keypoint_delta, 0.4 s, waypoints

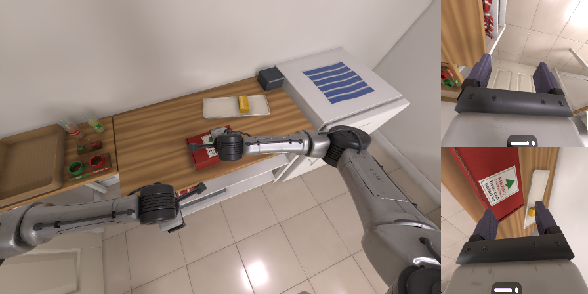R -13 565 348, -23 77 60, -28 -64 71, 70. L -141 559 86, -3 100 7, 37 8 -93, 80. Base. Camera 763, 0 87 49, 100 0 0

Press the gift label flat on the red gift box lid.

done
